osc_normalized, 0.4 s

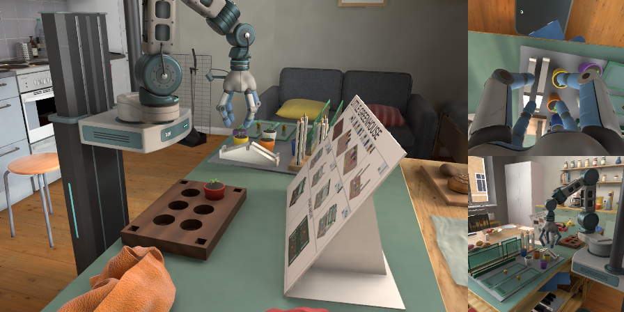R 372 99 928, 0 -1 -100, 56 83 -1, 64, tips 0 -42 157, 42 0 158, 0 42 158, -42 0 157. Base. Camera 795 -989 1234, -35 87 -35, 93 38 1

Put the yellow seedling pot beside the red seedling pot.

[-0.043, 0.206, -0.172, 0.000, -0.007, 0.057, 0.20, 0.000, 0.000, 0.000, 0.000, 0.000, 0.000, 0.000, 0.000, 0.000, 0.000, 0.000, 0.000, 0.000, 0.000, 0.000]
